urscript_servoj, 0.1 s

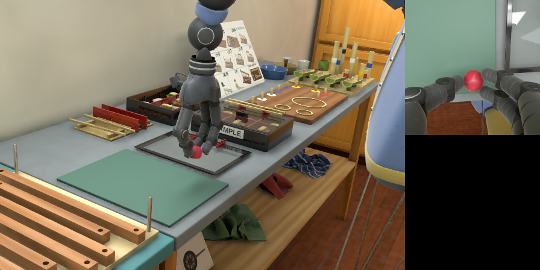R joints 117 5 -119 121 -54 10 -49, 546 104 104, 0 0 -100, -32 -95 0, 23, tips 0 -24 177, 15 22 179, -15 22 178. Torso joints 658. Camera 196 1080 520, 30 -89 -35, -93 -35 8
servoj([2.0353, 0.0915, -2.0803, 2.1139, -0.9505, 0.1678, -0.8537])
rq_move(216)
set_thumb([0.000, -0.024, 0.177])
set_index([0.015, 0.022, 0.179])
set_middle([-0.015, 0.022, 0.178])
set_torso([0.658])

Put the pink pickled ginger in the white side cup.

servoj([2.0495, 0.1909, -2.1395, 2.1084, -0.9454, 0.1812, -0.9871])
rq_move(241)
set_thumb([0.000, -0.020, 0.176])
set_index([0.015, 0.019, 0.178])
set_middle([-0.015, 0.020, 0.178])
